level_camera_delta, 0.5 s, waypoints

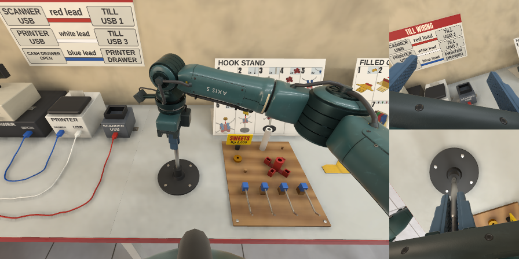R -55 380 366, 0 100 0, 15 0 99, 11. L -362 97 275, 18 7 98, 88 43 -19, 110. Base. Head 0 42. Camera 543, 0 67 74, 100 0 0

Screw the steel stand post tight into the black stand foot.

R503500499500626502489 L501499499500500500500 B499499500 E501500
